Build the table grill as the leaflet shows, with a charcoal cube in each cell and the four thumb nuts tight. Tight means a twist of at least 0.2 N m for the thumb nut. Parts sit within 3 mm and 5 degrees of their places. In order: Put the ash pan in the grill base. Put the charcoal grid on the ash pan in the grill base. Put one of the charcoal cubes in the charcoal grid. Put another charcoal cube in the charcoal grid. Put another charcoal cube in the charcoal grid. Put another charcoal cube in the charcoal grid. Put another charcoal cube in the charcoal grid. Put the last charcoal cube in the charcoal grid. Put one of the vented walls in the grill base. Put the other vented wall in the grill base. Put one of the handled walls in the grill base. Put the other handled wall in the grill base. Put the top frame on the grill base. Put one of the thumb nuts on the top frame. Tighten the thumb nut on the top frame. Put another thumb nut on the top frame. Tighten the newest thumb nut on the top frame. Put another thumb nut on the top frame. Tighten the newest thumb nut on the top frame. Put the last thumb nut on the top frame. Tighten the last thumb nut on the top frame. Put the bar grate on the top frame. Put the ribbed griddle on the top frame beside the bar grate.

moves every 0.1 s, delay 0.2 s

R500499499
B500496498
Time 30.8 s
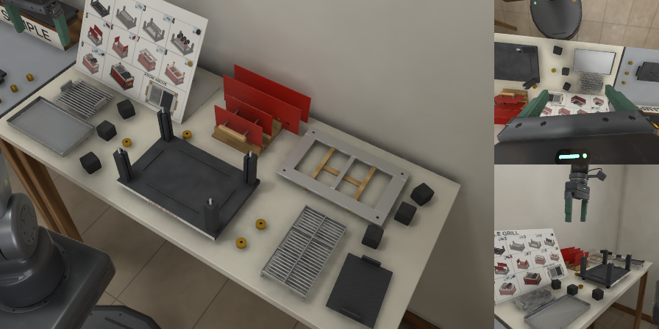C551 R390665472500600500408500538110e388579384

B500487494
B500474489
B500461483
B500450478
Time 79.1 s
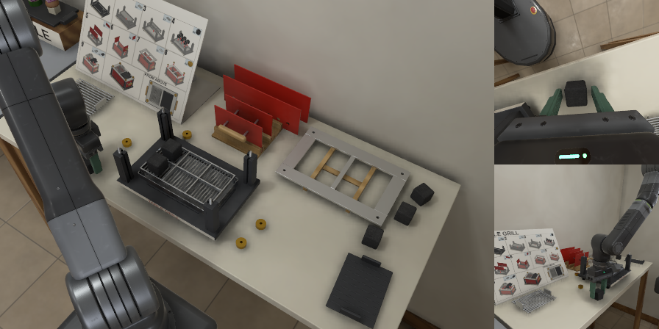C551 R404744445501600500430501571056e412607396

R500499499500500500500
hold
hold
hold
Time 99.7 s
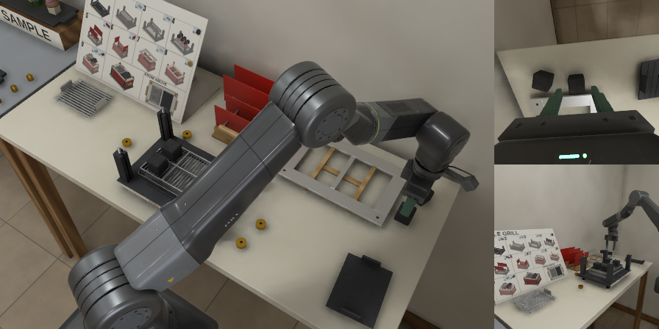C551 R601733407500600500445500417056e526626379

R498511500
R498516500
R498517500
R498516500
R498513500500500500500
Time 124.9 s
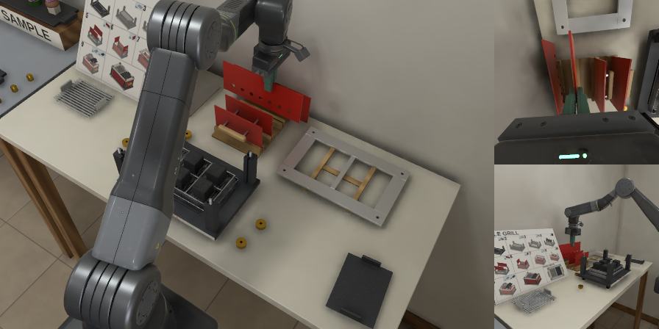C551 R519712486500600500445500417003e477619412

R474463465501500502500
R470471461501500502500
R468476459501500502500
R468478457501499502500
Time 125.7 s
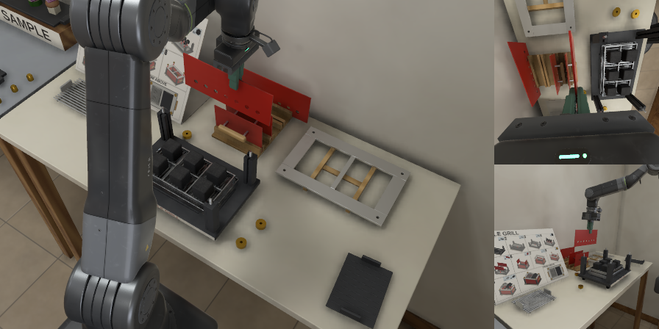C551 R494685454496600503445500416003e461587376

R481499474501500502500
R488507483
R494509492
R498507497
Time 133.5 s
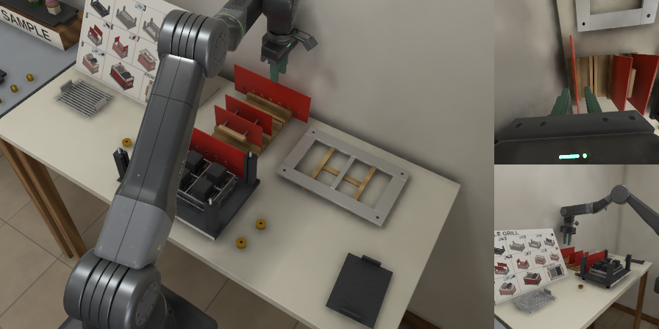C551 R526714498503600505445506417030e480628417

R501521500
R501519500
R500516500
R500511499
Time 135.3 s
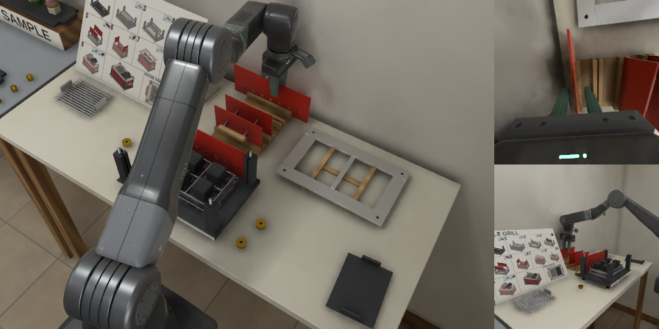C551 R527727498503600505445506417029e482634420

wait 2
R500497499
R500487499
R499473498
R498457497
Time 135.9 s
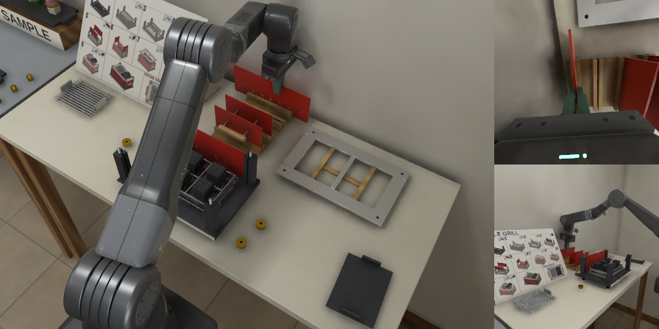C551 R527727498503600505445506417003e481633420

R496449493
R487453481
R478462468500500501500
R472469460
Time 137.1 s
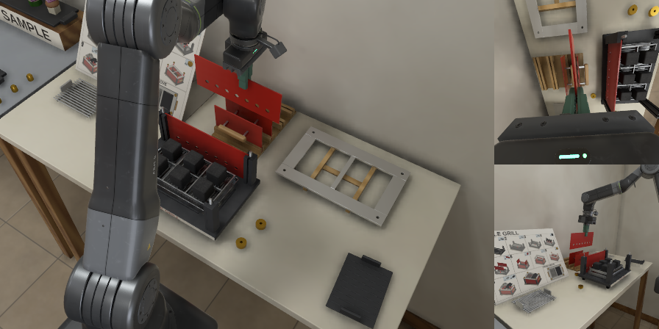C551 R501692462500600505445504417003e464592385

R468487454
R468488454499500502500
R467489454
R467490454500499502500
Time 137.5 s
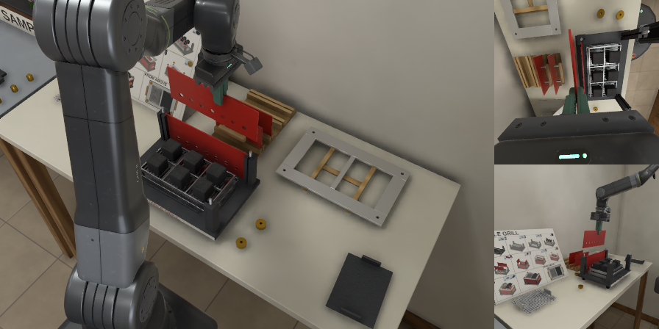C551 R486686440498600505445503417003e455581360

R468490455
R470490457500500502500
R472493461500500502500
R478502470500500502500
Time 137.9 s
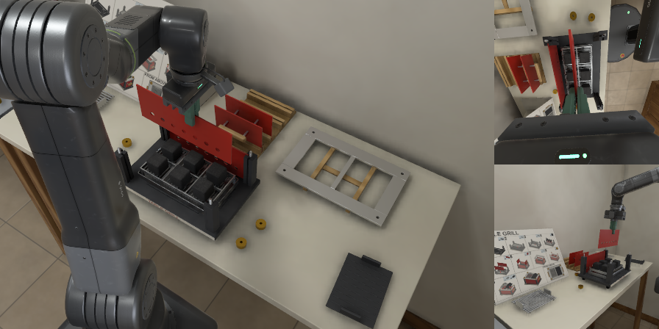C551 R472682420497600504446502416003e450577339

R485510479
R492512490
R497510496500500501500
R500506499
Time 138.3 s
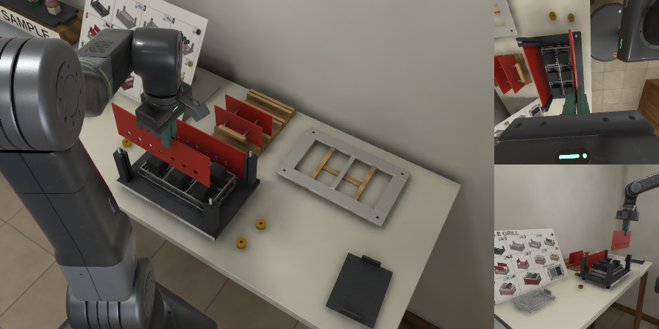C551 R463685408495600504446501416003e450576330

R500500500
hold
hold
hold
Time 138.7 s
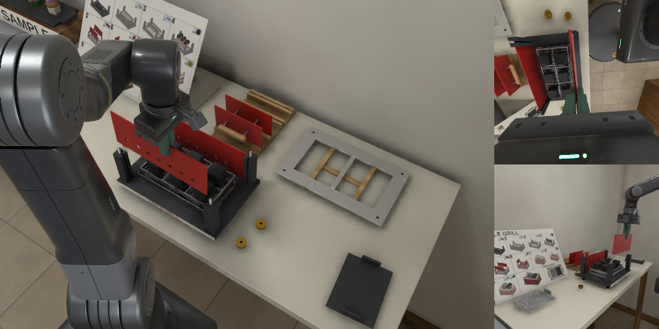C551 R463687408494600504445500416003e450576331

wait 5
R501506500
R501512501
R500514500
R500512499
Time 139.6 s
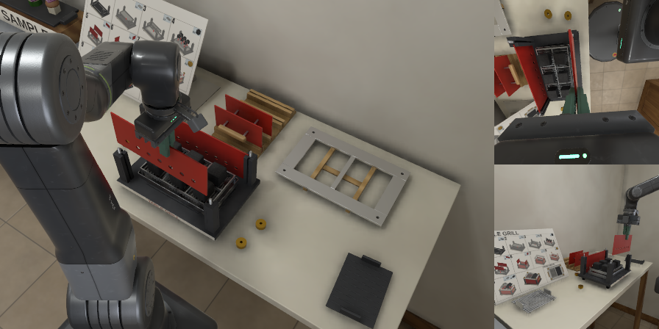C551 R463690409494600504445500416003e450576334

R500509499
R501507499
R502504498
R503501498
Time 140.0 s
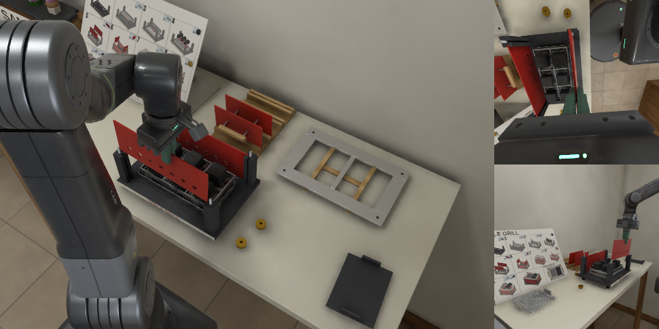C551 R463695408494600504445500416003e450576338

R501501499500500499500
R499503501499500497500
R497505501497500496500
R497506501497499497500
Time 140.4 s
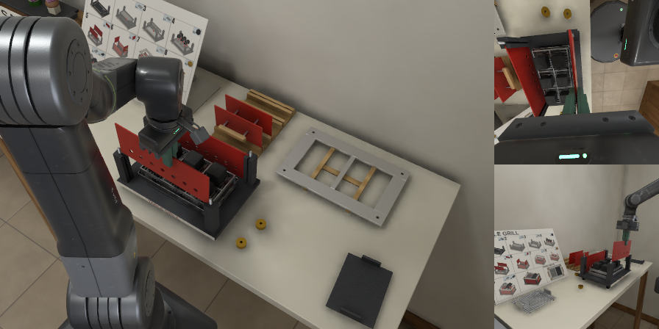C551 R463697408497600503445501416003e450577339

R498504501
hold
hold
R500497499501500500500
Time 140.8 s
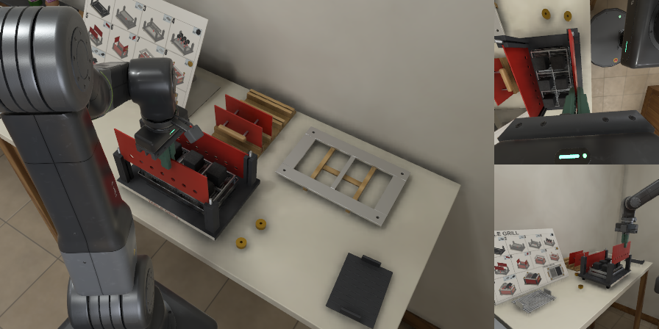C551 R462699409500600500446500416003e449577343

hold
hold
R500508500
R500517500
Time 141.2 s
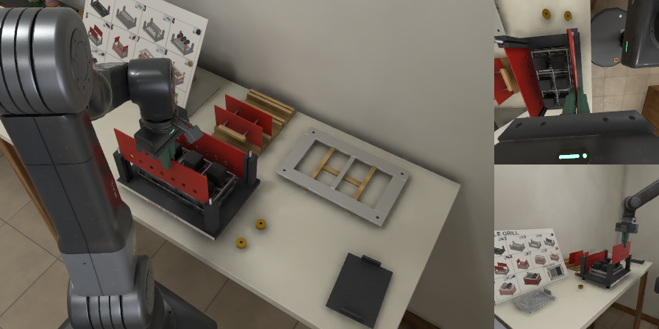C551 R462699409500600501446500416003e449577343

R500521499
R500521499
R500522499
R500522500
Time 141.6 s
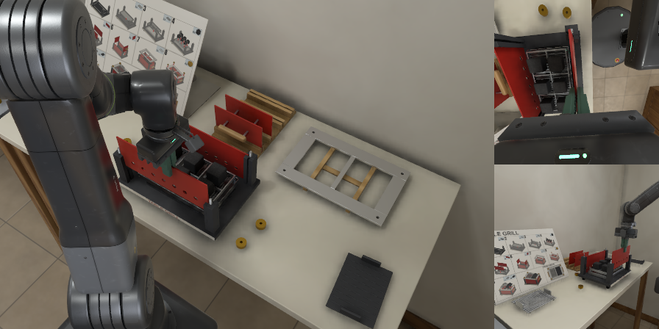C551 R462708409500600501446500416003e449578351

R500520500
R500518499
R500513499
R500508500
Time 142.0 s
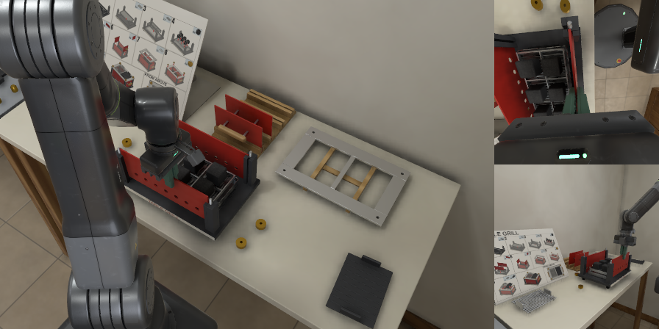C551 R462718409500600501446500416003e448581362

hold
R500499499
hold
hold
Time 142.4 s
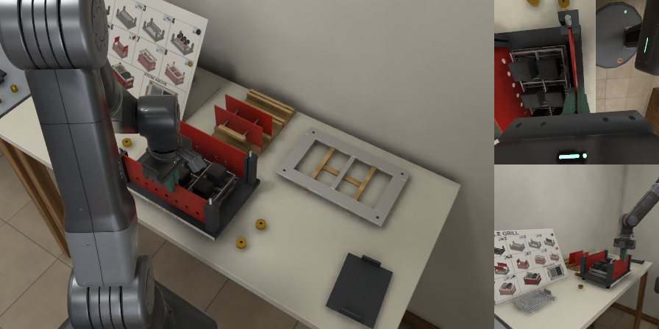C551 R462721409499600501446500416003e448582365

R500500499500500500527
hold
hold
hold
hold
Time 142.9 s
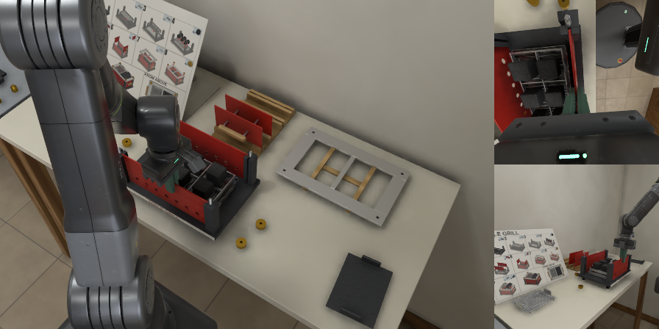C551 R462721409499600501446500416017e448582365

hold
R500493500
R500482500
R503472503
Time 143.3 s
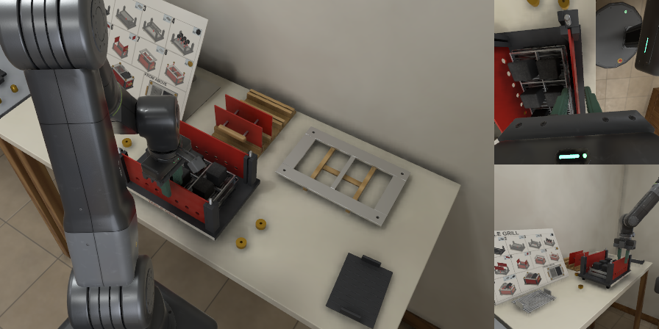C551 R462720409500600501446500416030e448582364

R507465511
R514472523
R521488537
R525501546
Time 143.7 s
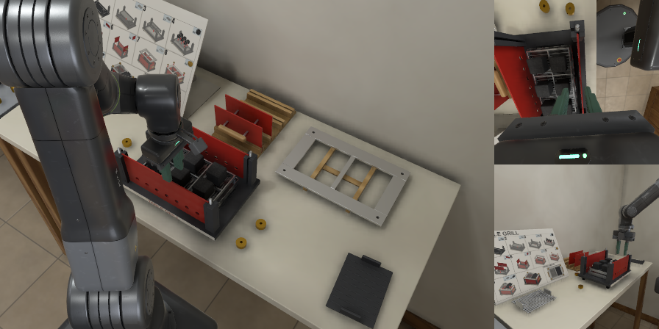C551 R465707414500600501446501416030e450579355

R527505548
R527505547
R527504546
R526504546
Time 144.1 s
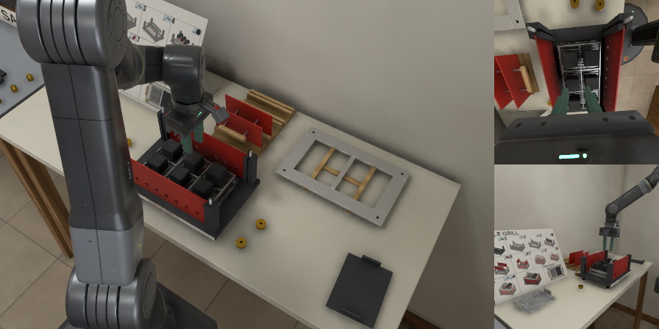C551 R477708435499600500446500416030e454585372

R526505546
R526505546
R526504546
R525503544
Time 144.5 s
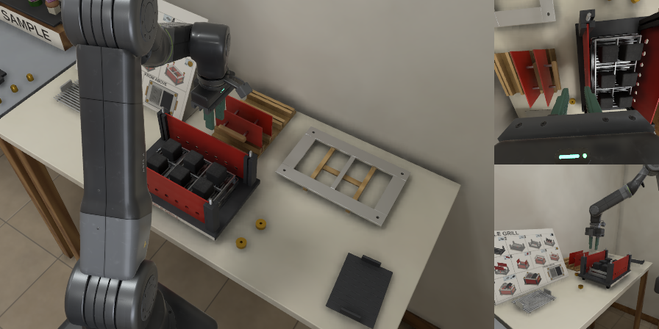C551 R488711455499600500446500416030e460594389

R523503541
R520503535
R517503528
R513501521
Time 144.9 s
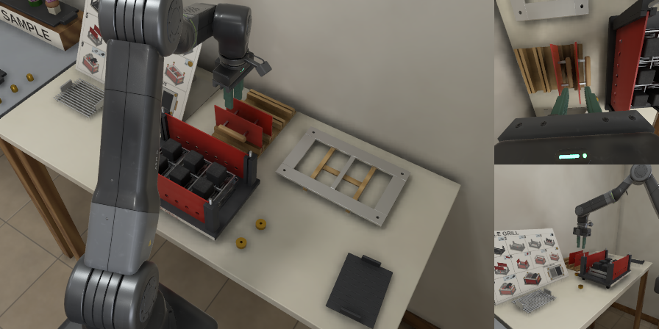C551 R498712474499600500446500416030e466605402

R508500514
R504500507
R502500502
hold
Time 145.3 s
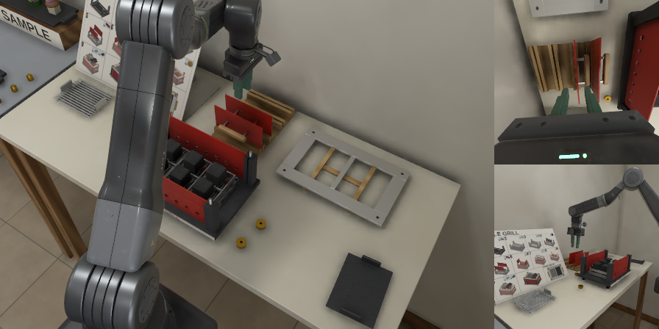C551 R502713481499600500446500416030e468609406

hold
hold
R500505498499501500500
R500512498
R500519499
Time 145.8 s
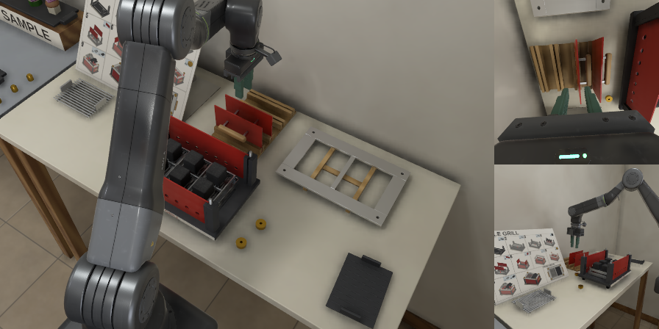C551 R502714481500600500445500416030e468611407

R501520499
R501519498
R500515498
R500511499
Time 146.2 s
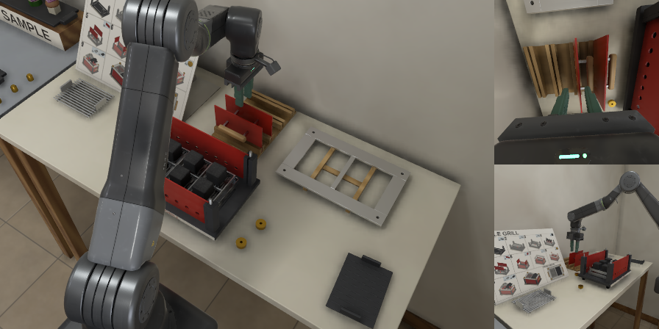C551 R503723481500600499445499416030e469614410

R500507499
R500503499
hold
hold
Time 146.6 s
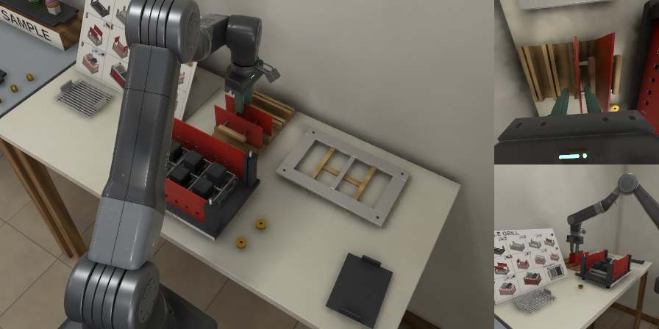C551 R503727481500600500445499416030e469616412

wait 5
R500499499501500500470
hold
hold
hold
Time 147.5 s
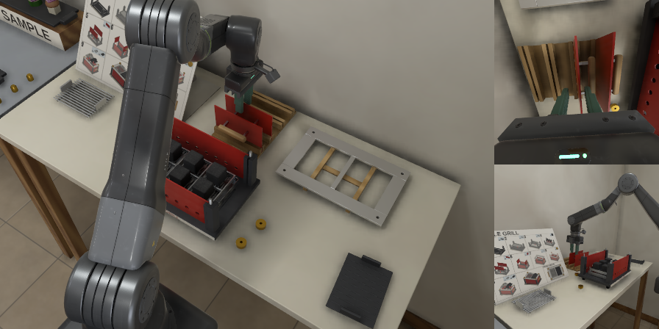C551 R503726481500600501445500416030e469616412

hold
hold
R500494499
R500483499
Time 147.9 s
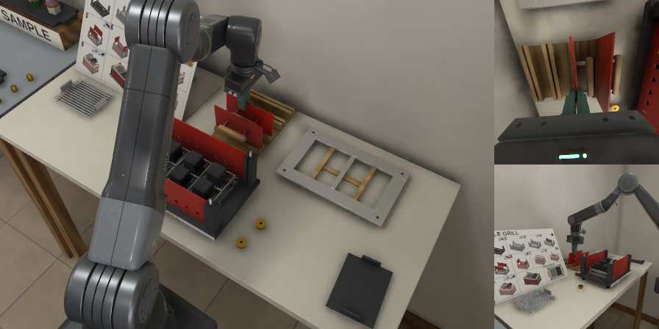C551 R502726481499600500445500416003e469616412

R500469499500501500500
R499458498
R495451496500504499500
R489449493501508499500
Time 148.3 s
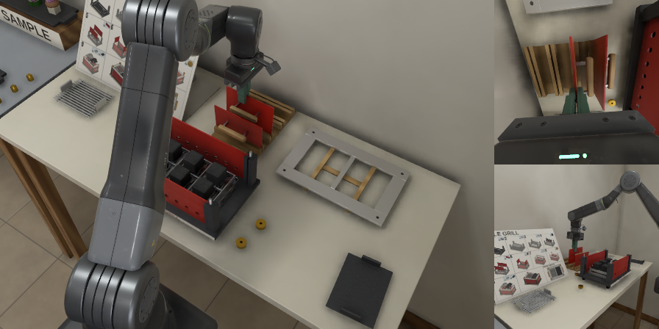C551 R502718481499600500444500417003e469613409

R480454488501514499500
R471463483501522499500
R464472480502527500500
R460480478502530500500
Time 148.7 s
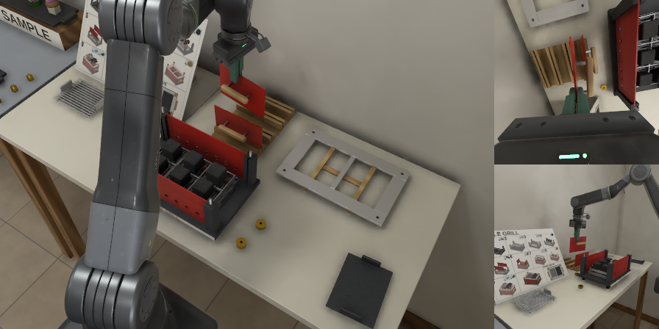C551 R494697476501600502428502431003e462600397

R458484476502531500500
R458485476502532500500
R458485476503532500500
R458485476503532500500
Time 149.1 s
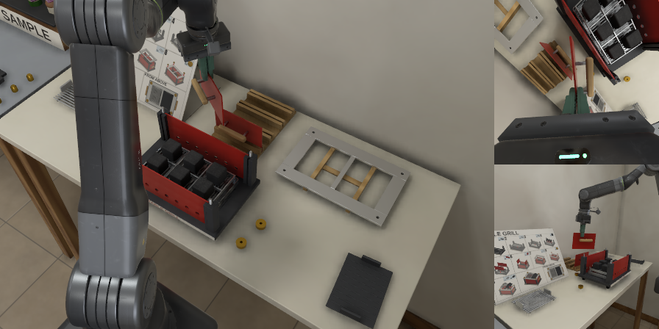C551 R476689467503600505404504471003e453590383

R458485476503532501500
R459485477503531502500
R461486478503530502500
R464488479503528502500
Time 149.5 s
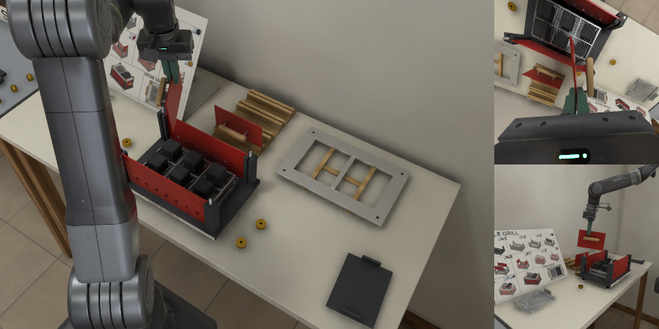C551 R457684457505600508402504519003e446584370

R470494482502523501500
R479504487501516501500
R487511492501510501500
R495511496501505501500
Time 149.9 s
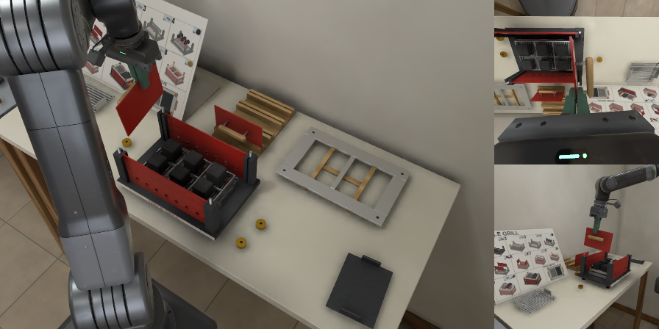C551 R444682450507599510414501551003e443581362

R499507498
hold
hold
hold
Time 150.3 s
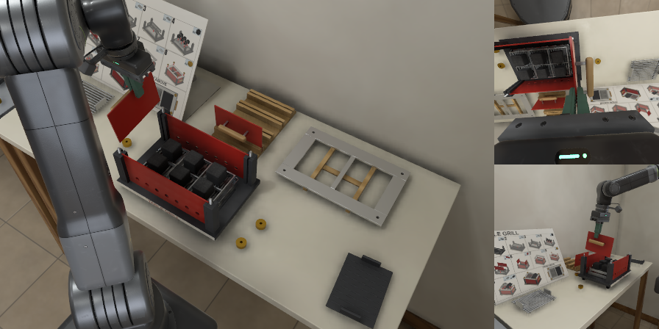C551 R443686449507599510416500554003e442582363

R500498499
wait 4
R501505499
R502511499
R502513498499500500500
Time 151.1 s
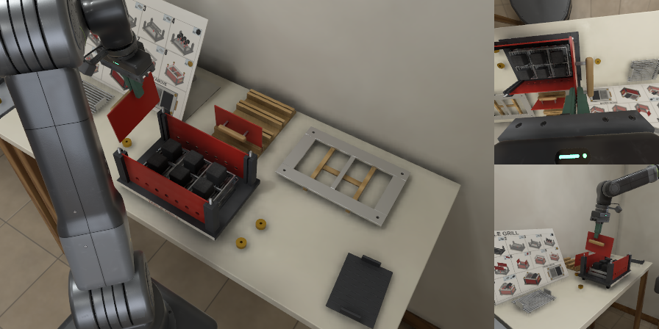C551 R443687449507599510416500554003e442582364

R501512498
R500510498
R500507498
R499503497
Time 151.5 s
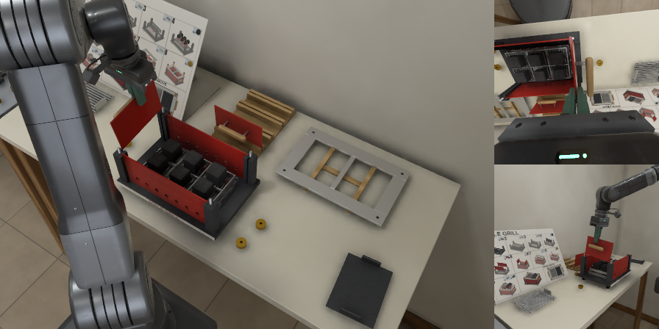C551 R443693449507599509416501554003e441583367

R499502497500500501500
R500502499497500503500
R502504501494500504500
R503508503493500505500
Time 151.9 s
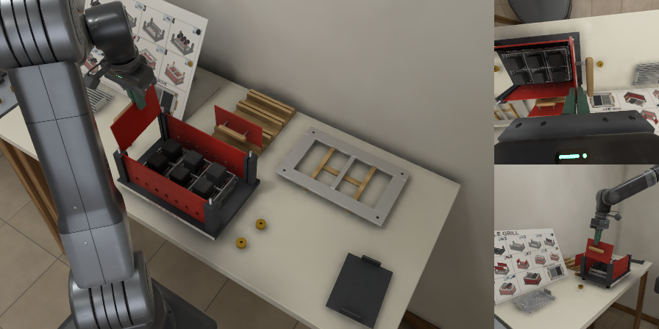C551 R443695449506599509416500554003e441583367

R504509503494500504500
R503505501
hold
hold
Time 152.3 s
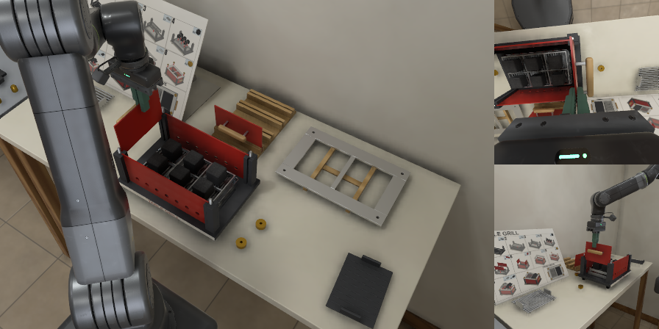C551 R444699451500600500416501554003e441586375

hold
R500498499500500501500
R500503499
R501511499500500500500
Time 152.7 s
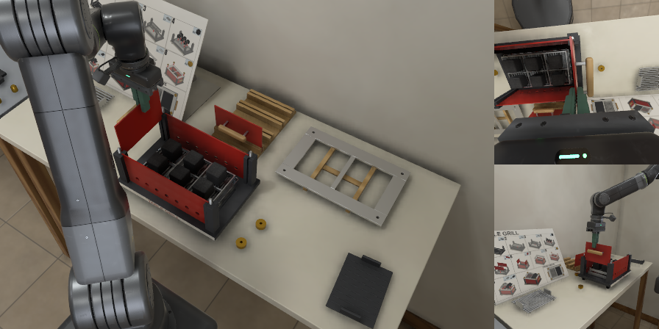C551 R444699450500600500416500554003e441586375

R501519499
R500521499
R501522499
R501522499
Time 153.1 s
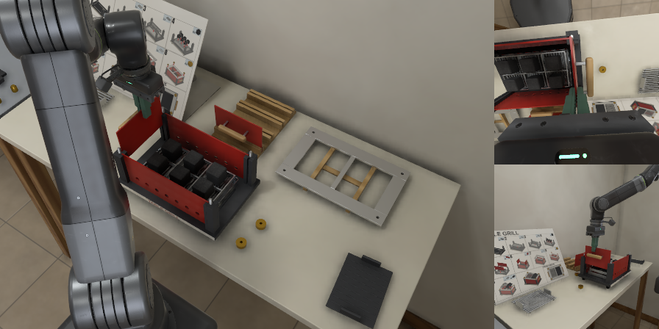C551 R444707451500600500416500554003e440588379

R501521499
R500519498
R500516498
R500511499
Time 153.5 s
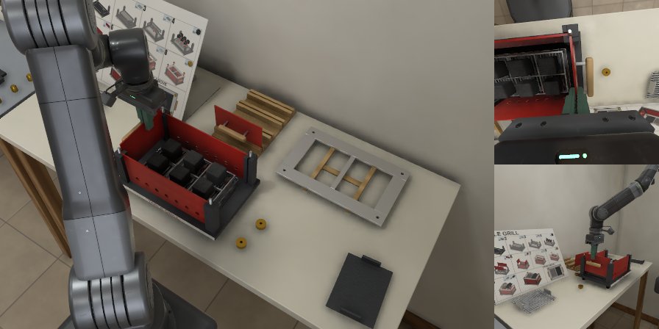C551 R444717451500600500416500554003e439592386

R501505499
hold
hold
R500499499
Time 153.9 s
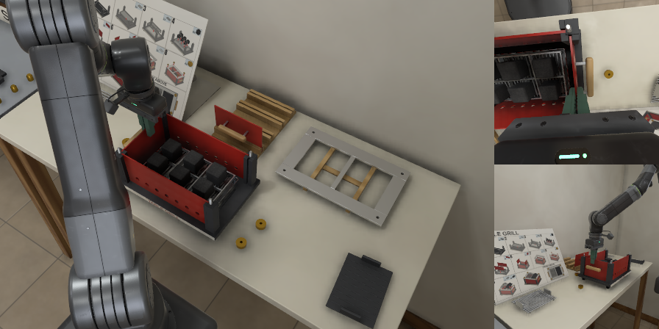C551 R444720451500600500416500554003e439593388

hold
R500500499500500500527
hold
hold
hold
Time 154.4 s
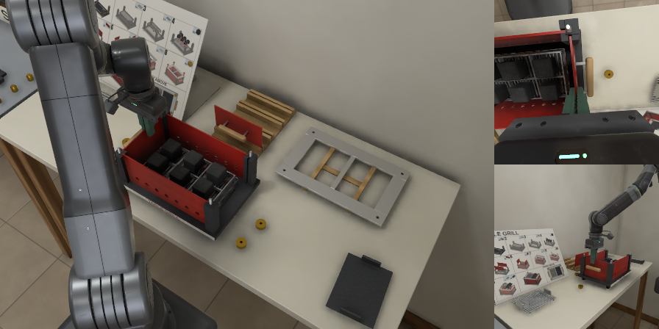C551 R444720451501600500416501554003e439593388

hold
hold
R501493498
R501481498
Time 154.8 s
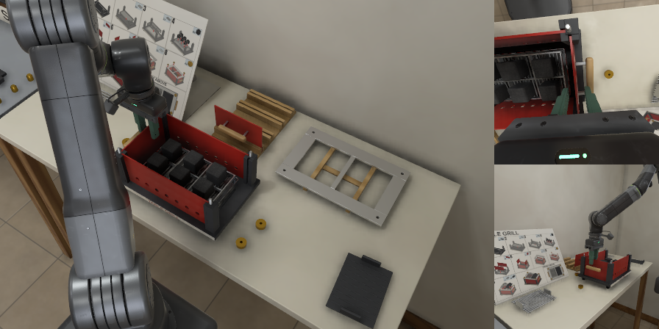C551 R444720451500600500416500554030e439594388

R505471500500504500500
R514465502500511500500
R526472505500519500500
R537486508500527500500
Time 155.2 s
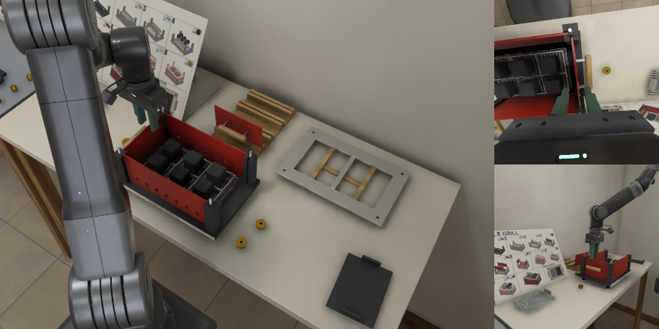C551 R447710451500600500420500560030e441590382

R543499510500532500500
R545504511500534500500
R546505510500535500500
R546506510500534500500
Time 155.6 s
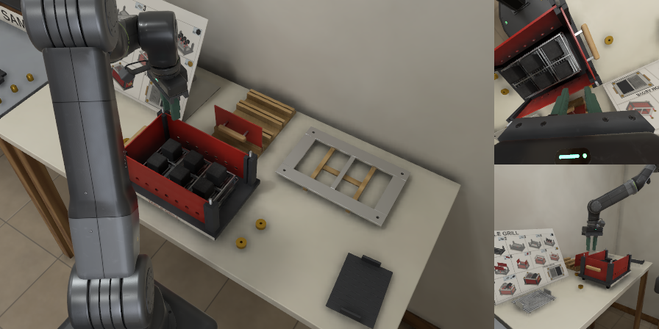C551 R464707456500600500455500589030e449591385

R545506510500534499500
R545506510500534499500
R543506510501533499500
R540506509501530500500
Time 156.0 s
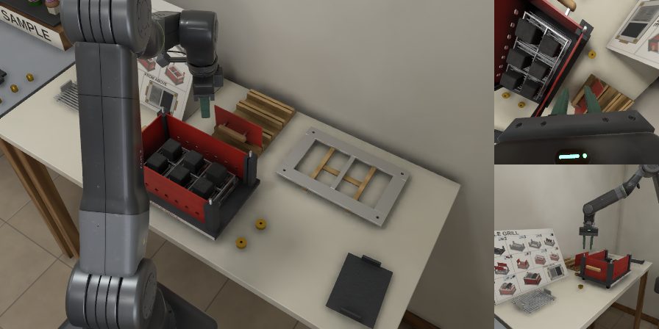C551 R484710461500600499506501600030e458596392

R535504507500526500500
R529503505500522499500
R521502504500517499500
R514501502501511500500
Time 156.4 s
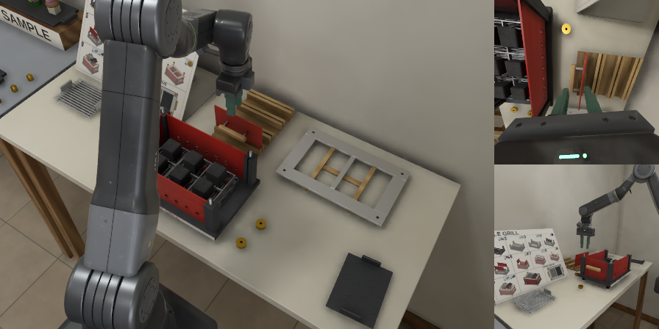C551 R500712464500600499545501589030e466600397

R508501501501506500500
hold
R500499499
R500499499
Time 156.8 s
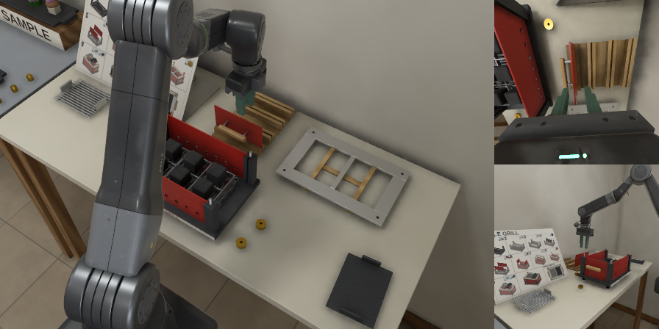C551 R504713465500600500555500584030e468602398

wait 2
R500506498
R500513498500501500500
R500518498
R500520498
R500519498
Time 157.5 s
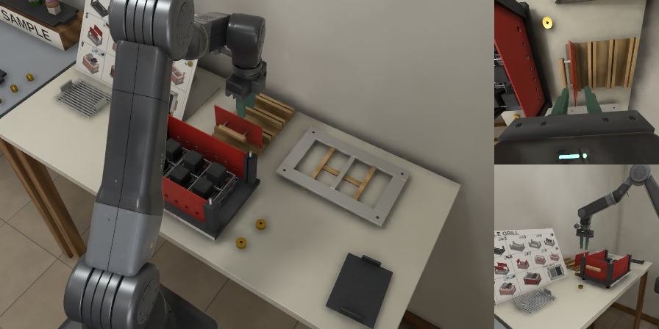C551 R504717465500600500555500583030e469604400

R500515499
R500511499
R500507499
R500503499
